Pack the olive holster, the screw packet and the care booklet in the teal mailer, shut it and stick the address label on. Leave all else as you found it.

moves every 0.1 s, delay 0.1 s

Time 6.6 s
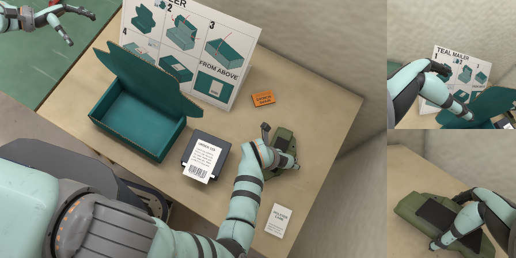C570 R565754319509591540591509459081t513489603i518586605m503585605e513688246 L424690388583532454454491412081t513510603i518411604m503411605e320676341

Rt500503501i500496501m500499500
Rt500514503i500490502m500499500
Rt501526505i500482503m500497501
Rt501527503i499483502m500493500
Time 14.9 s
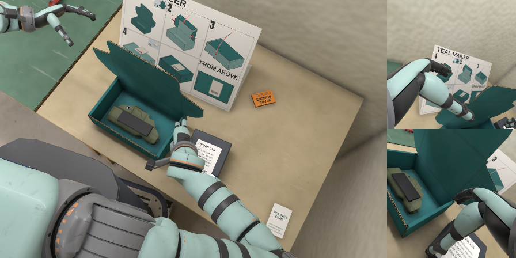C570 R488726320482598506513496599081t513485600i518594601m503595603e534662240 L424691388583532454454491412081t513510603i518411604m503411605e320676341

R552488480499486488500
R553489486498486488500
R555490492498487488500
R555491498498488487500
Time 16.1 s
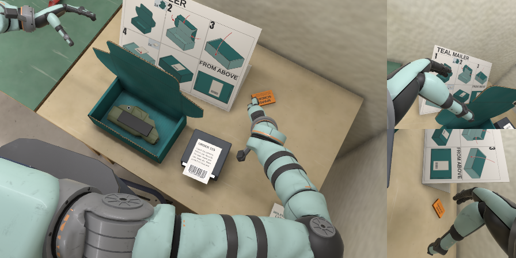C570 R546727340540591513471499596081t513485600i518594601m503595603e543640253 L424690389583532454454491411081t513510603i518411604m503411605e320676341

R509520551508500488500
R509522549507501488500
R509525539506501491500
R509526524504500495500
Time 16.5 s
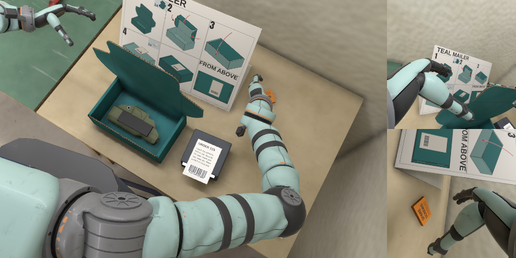C570 R552737363555581522470495595081t513485600i518594601m503595603e537659268 L424691389583532454454491411081t513510603i518411604m503411605e320676341

R506521510
R502510502
hold
hold
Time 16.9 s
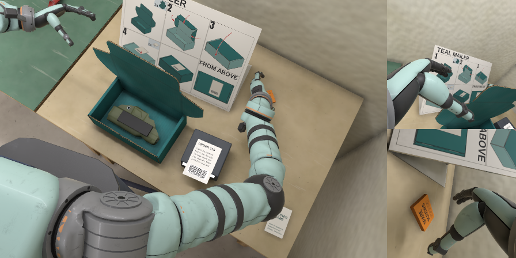C570 R555744367557579524470493595081t513485600i518594601m503595603e530668275 L424691389583532454454491411081t513510603i518411604m503411605e320676341

hold
R499499499
hold
R498499499
hold
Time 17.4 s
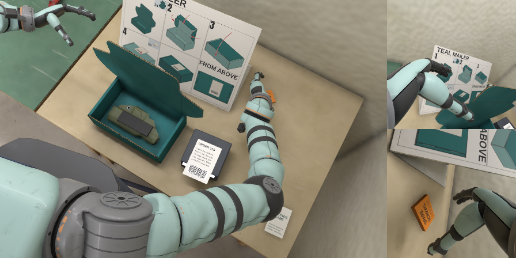C570 R555744367557579524470493595081t513485600i518594601m503595603e530669275 L424691389583532454454491412081t513510603i518411604m503411605e320676341

hold
R499498499
hold
R499500499t500502501i500498501m500497501
R500510501t500507504i500493504m500492503
R500521502t500511504i500490504m500488503
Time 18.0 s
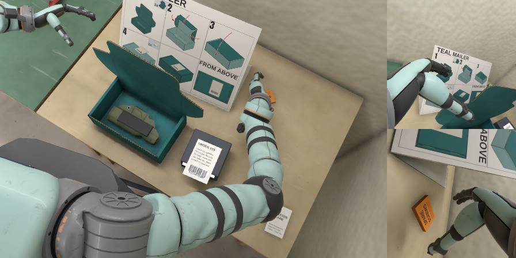C570 R554744367557579524470493595081t513485601i518593602m503594603e529669275 L424691389583532454454491412081t513510603i518411604m503411605e320676341

R500522502t500511503i500489503m500489502
R501518502500499499500t500509501i500491501m500494500
R501513502m500496500
R500509501t500504500i500496500m500496500
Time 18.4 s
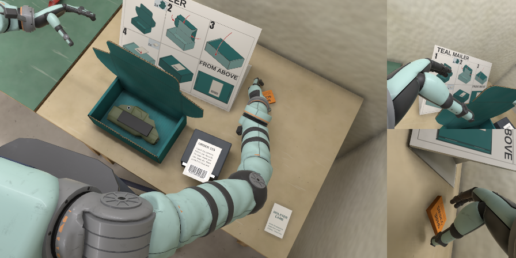C570 R555754368557579524469493595072t513497604i518581606m503582605e522676280 L424691389583532454454491411081t513510603i518411604m503411605e320676341

R499504500t500504501i500498500m500498500
R499500499t500512501i500493501m500495500
Rt501504500i500499500m500499500
Rt501509500i500495500m500497500
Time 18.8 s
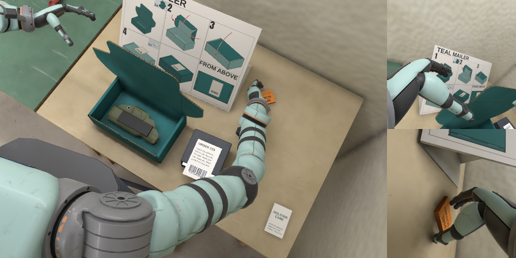C570 R555757369557578524469494595064t512502605i518577606m503578605e519678282 L423690388583532454454491412081t513510603i518411604m503411605e320676341

Rt501498499i500501499m500498500
Rt501503500i500495500m500492500
Rt501508500i500491500m500488500
Rt501511500i500488500m500488500
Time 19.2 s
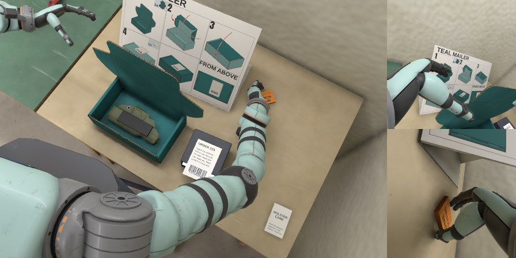C570 R555757369557578524469494595054t512506604i518572606m503572605e519678282 L424691389583532454454491412081t513510603i518411604m503411605e320676341

Rt501511500i500489500m500488500
Rt501500500i500496500m500495500
Rt501503499i500497499m500501499
Rt501506499i500496499
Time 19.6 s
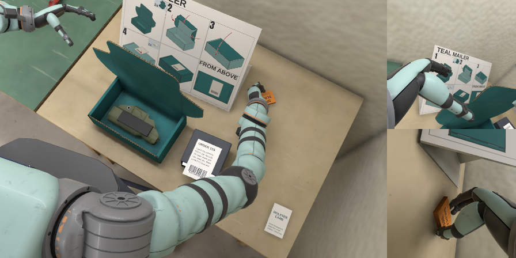C570 R555757369557578524469493595041t512511605i518565606m503562606e519678282 L423690389583532454454491412081t513510603i518411604m503411605e320676341

hold
Rt501508499i500494499m500498500
R500495499
R499481498
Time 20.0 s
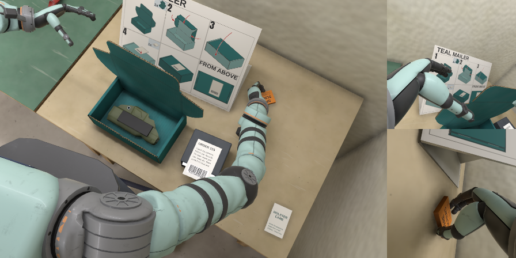C570 R555757369557578524469493595040t512512604i518565605m503563605e519678282 L424691389583532454454491412081t513510603i518411604m503411605e320676341

R497468494
R490467479502495503500
R482471464505490505500
R479475455506488506500
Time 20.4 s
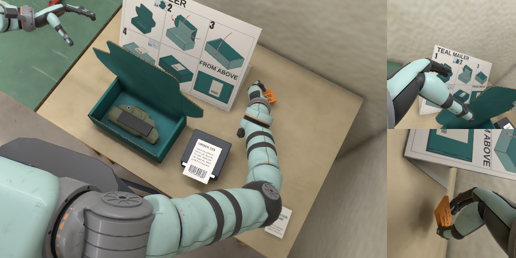C570 R552745363554579528465491593039t512512604i518566605m503561605e529671272 L424691389583532454454491412081t513510603i518411604m503411605e320676341

R478479453506486506500
R476481454507485506500
R475483455507486506500
R472484457506486505500
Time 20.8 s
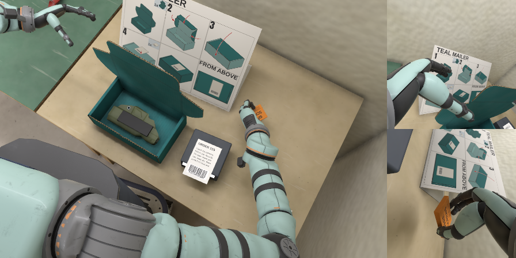C570 R542736343540580545449479583038t512512604i518566605m503561605e534665247 L424690388583532454454491412081t513510603i518411604m503411605e320676341

R467484461506486503500
R460485467505487499500
R456487472504489496500
R452489479503490494500
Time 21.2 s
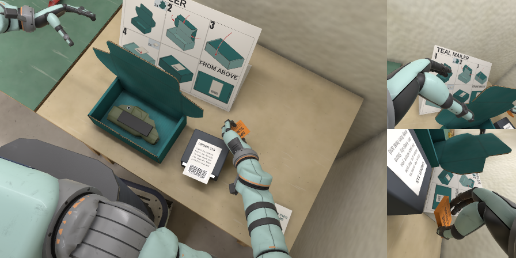C570 R526730328529577557434473570038t512512604i518566605m503561605e530662229 L424690388583532454454491412081t513510603i518411604m503411605e320676341

R448491487503491492500
R446493494502492491500
R447493499501493491500
R448494505499492492500t501505500m500501500
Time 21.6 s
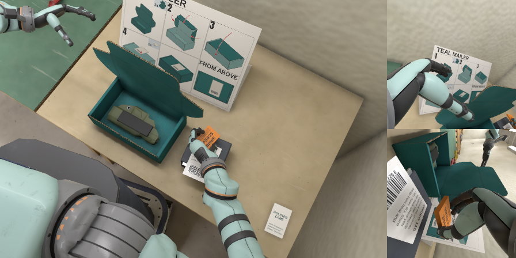C570 R504727324531571563423480561038t512512604i518566605m503561605e526663222 L424690388583532454454491412081t513510603i518411604m503411605e320676341

R448496510498491494500t501506500e511506533
R450498515497490496500
R451499519496489498500
R453500523494488499500
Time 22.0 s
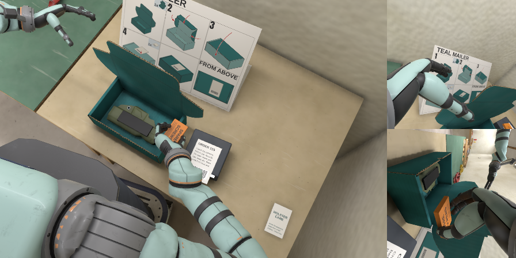C570 R481726329529570565414489550039t512512604i518566605m503562605e529667234 L424690388583532454454491411081t513510603i518411604m503411605e320676341

R455500527493488501500
R457502528493488501500
R459504527493488501500
R469510520495491501500
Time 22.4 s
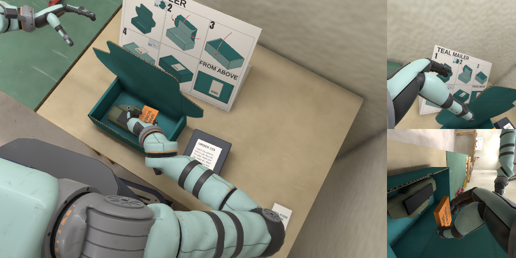C570 R461727341518576563407493535039t512512605i518566605m503562605e530672259 L424691389583532454454491411081t513510603i518411604m503411605e320676341

R481515512497494501500
R491510505498497501500
hold
R500499498
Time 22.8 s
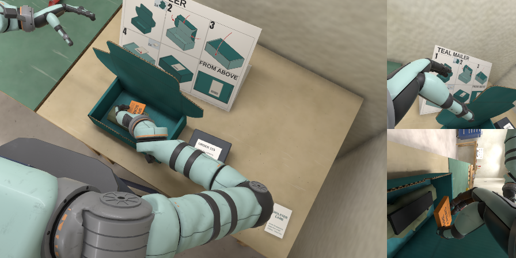C570 R454732346513578561404494529039t512512605i518566605m503562605e526674272 L423691389583532454454491412081t513510603i518411604m503411605e320676341

Rt500504500i500496500
hold
hold
R500499500
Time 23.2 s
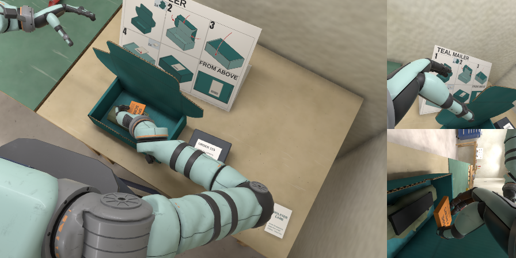C570 R454733346513579561404493529040t512512605i518566605m503562605e526674273 L423691389583532454454491412081t513510603i518411604m503411605e320676341

hold
hold
R501511499
R501523499
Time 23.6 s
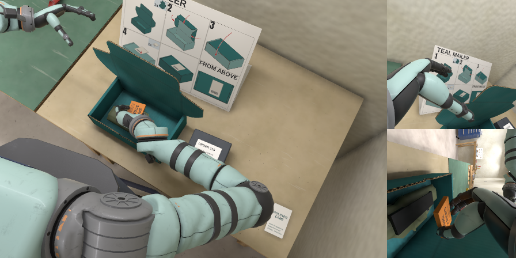C570 R454733346513579561404493529040t512512605i518566605m503562605e526674273 L423690389583532454454491412081t513510603i518411604m503411605e320676341

R501524499
R500519499
R500514499
R500510499
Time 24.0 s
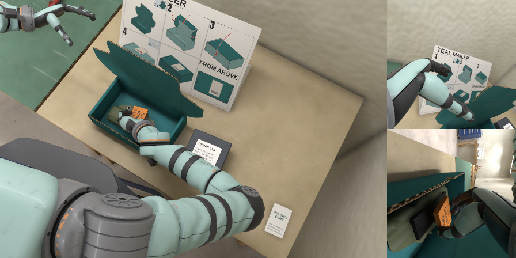C570 R454744346513579561404493529040t512512605i518566605m503562605e522679271 L423691389583532454454491412081t513510603i518411604m503411605e320676341

R500505499
hold
hold
Rt501503500i499496500
Rt500501500i500499500
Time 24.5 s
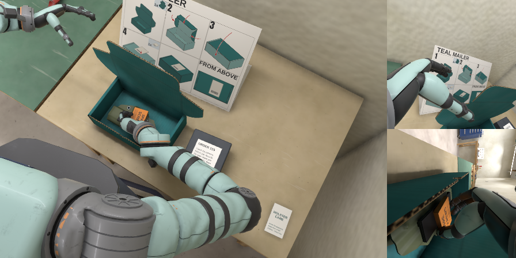C570 R454746346513579561404493529040t512512605i518566605m503562605e521680271 L423691389583532454454491412081t513510603i518411604m503411605e320676341

Rt500499500i500501500
Rt500499500i500502500m500502500
Rt500498500i500502500m500503500
Rt500497500i500503500m500504500
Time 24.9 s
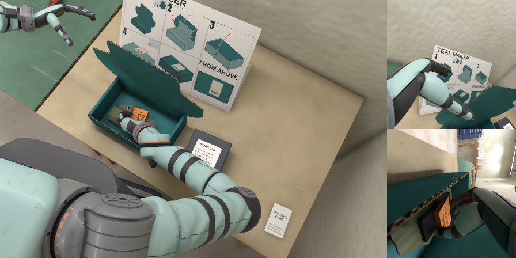C570 R454746346513579561404493529042t512510605i518567606m503563605e521680271 L423691389583532454454491412081t513510603i518411604m503411605e320676341

Rt500494500i500505500m500508500
Rt501493500i500507500m500511501
hold
Rm500505500
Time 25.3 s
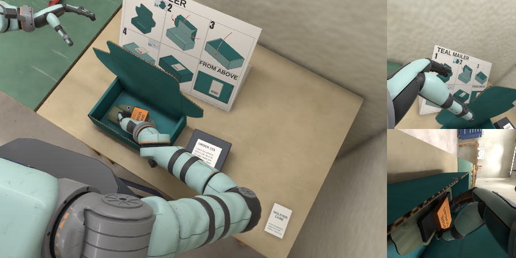C570 R454746346513579561404493529056t512504605i518573606m503572605e521680271 L423691389583532454454491412081t513510603i518411604m503411605e320676341

R500497498
R499487496
R499476494m500501500
R499467492
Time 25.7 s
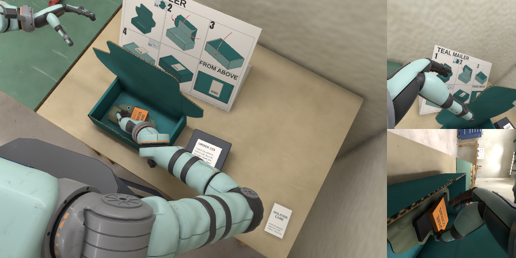C570 R454742345513579561404493529060t513503605i518575606m503575605e522679270 L423691389583532454454491412081t513510603i518411604m503411605e320676341

R498461492
R498461494
R499466496
R500480498
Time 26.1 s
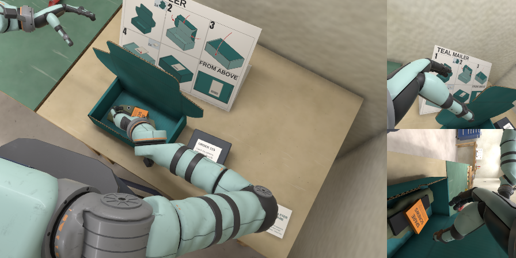C570 R453726342513579561404493529061t513502605i518575606m503576605e528673270 L423690388583532454454491412081t513510603i518411604m503411605e320676341

R500493499
hold
hold
B498501495
B493504481
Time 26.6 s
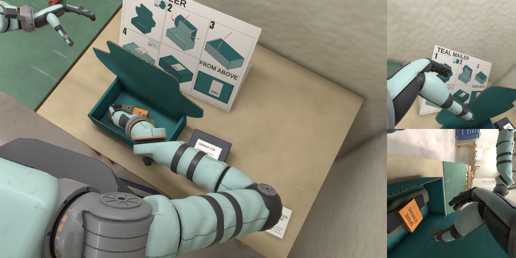C570 R454723342513579561404493529061t513502605i518575606m503576605e529670271 L423691389583532454454491412081t513510603i518411604m503411605e320676341

B488508467
B486510461
B488508467
B494504483
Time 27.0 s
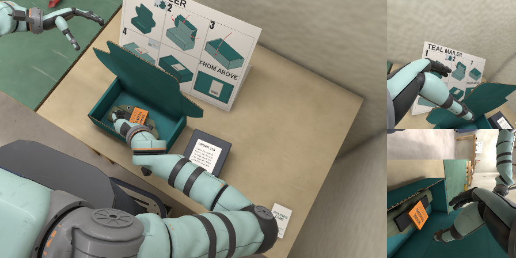C570 R456723335518579559407493537061t513502605i518575606m503576605e524671257 L430691384579532447447491416081t513510603i518411604m503411605e322676345

hold
hold
hold
hold
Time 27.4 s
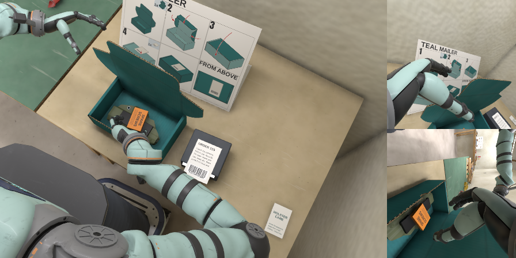C570 R455723332520579559408493539061t513502605i518575606m503576605e522671253 L431690382577532445444492417081t513510603i518411604m503411605e323676347

hold
hold
hold
hold
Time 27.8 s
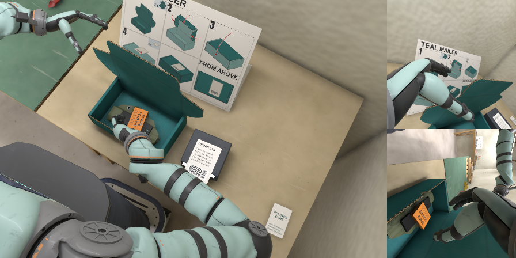C570 R456723332520578559408493539061t513502605i518575606m503576605e523671253 L431690382577532445444492417081t513510603i518411604m503411605e323676346

hold
hold
Rt500499500i499502500m500496499
Rt500495500i498506500m500484493
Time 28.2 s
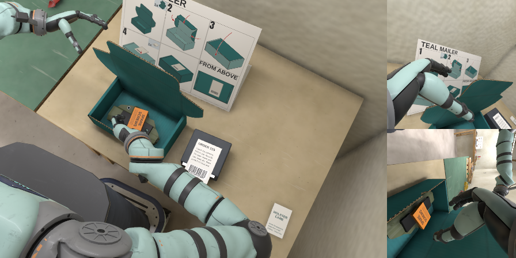C570 R456724333519579559408493539061t513502605i518575606m503576605e523671253 L431691382577532445444491417081t513510603i518411604m503411605e323676347

Rt500491499i496511499m501466478
Rt500489499i496511498m502467465
Rm502479466
Rt500495499
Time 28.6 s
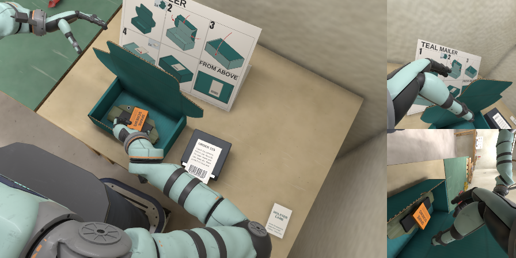C570 R456723333520579559408493539058t513494604i515586605m504544585e523671253 L431690382577532445444491417081t513510603i518411604m503411605e323676347

hold
Rm500499497
hold
Ri499499500
R509498494497498496500t500506501i499490498
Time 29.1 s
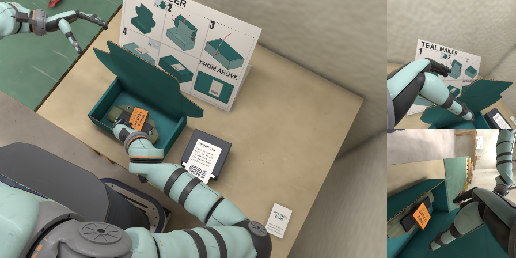C570 R456723333520579559408493539061t513490603i513588604m505536563e523671253 L431691382577532445444491417081t513510603i518411604m503411605e323676347

R523496487492496489500t500509500
R535495480488493483500t500512495i500491495
R543495476484491478500t500506496i500495494
R549495473482490476500t500504494
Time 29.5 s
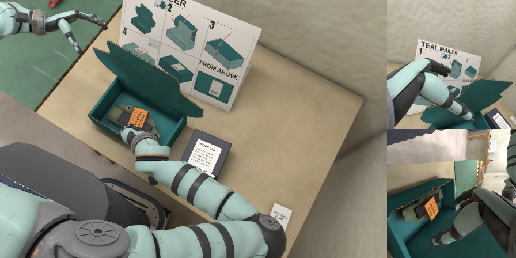C570 R465722328528580552406511533046t513499603i512578602m505536563e529659256 L431691382577532445444491417081t513510603i518411604m503411605e323676347

R550495471482488476500t500503498i500499500
R549498471482484477500t500506499i500496500m500500498
R547501472482480479500t500501498i500500499m500500499
R545503473483477483500
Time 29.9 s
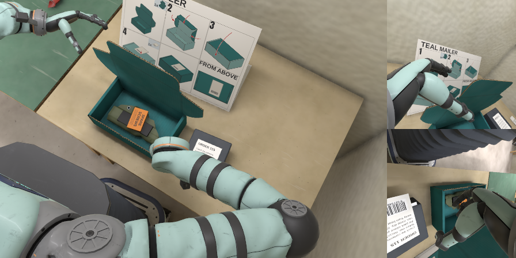C570 R487721315547578540413549508038t513504599i513574599m505536562e535638259 L431691382577532445444491417081t513510603i518411604m503411605e323676347

R542505474484474486500m500500501
R538506475485472488500i500501500
R536507476485472490500
R533508478486471492500
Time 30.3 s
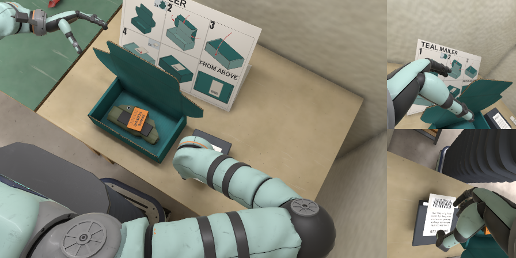C570 R505724304549577542431563464039t513504597i512574597m505536562e537628258 L431691382577532445444491417081t513510603i518411604m503411605e323676346

R531508480486471493500
R529508481486471494500
R527508482486470495500
R526508482486470495500
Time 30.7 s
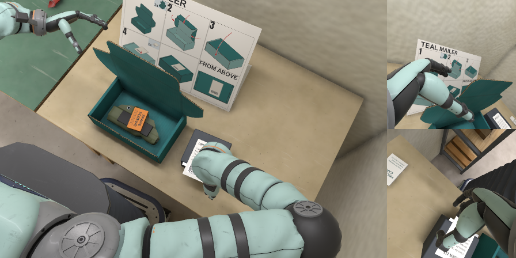C570 R519728296538581545462558427039t513504597i513575597m505536562e537625256 L431690382577532445444491417081t513510603i518411604m503411605e323676347

R525508483486470495500
R526508483487470496500
R526508482487470496500
R527507481487470495500
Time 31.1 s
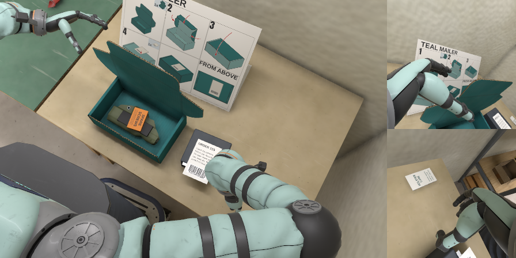C570 R530732288523588542504542409039t513504597i513575597m505536562e537625256 L431691382577532445444491417081t513510603i518411604m503411605e323676347

R527507481488470495500
R528506480488470495500
R529505479489469495500e501504485
R529502477491469494500
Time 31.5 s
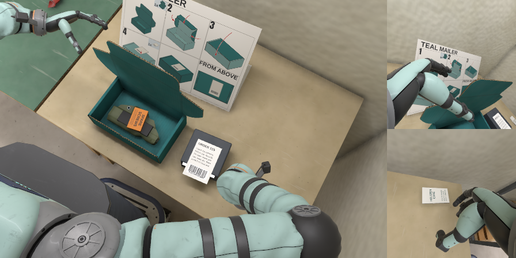C570 R542736280511594532548523415039t513504597i513575597m505536562e537626255 L431690382577532445444491417081t513510603i518411604m503411605e323676347

R530497474493469493500
R528496474496471494500
R524499477499474495500
R517509487501482496500
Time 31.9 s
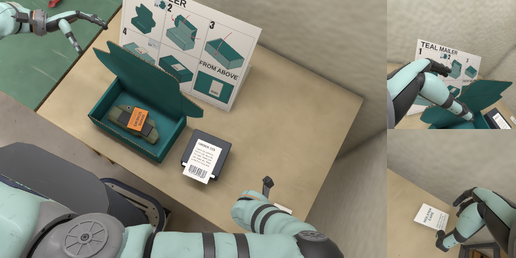C570 R555737269506597525582509444039t513504597i513575597m505536562e537625245 L431690382577532445444491417081t513510603i518411604m503411605e323676346

R508522498501492498500
R502520504
R499508503
hold
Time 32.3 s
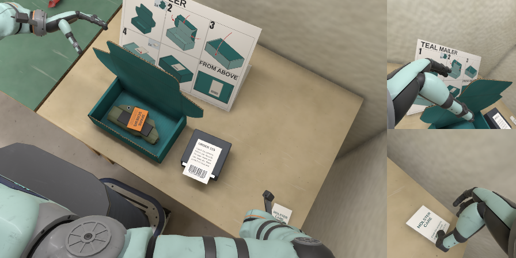C570 R560744267505597526591506459039t513504597i513575597m505536562e537631245 L431691382577532445444491417081t513510603i518411604m503411605e323676347

R499498499
hold
R499508502
R500522506
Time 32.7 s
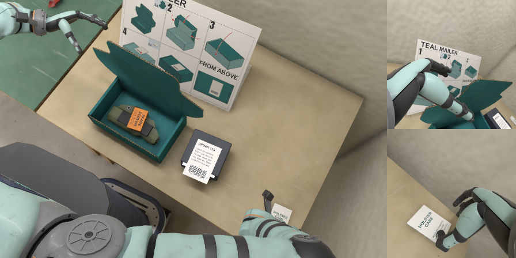C570 R560744267505596526591506459039t513504597i513575597m505536562e537631245 L431690382577532445444491417081t513510603i518411604m503411605e323676346

R500528507500499500500
R500525507
R500518505500500499500
R499513503
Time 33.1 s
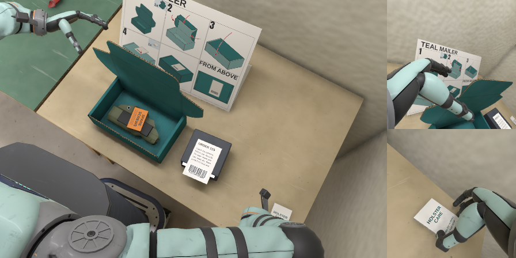C570 R560756270505596526591506459039t513504597i513575597m505536562e535642251 L431691382577532445444491417081t513510603i518411604m503411605e323676347

R499507501
R498503500
hold
hold
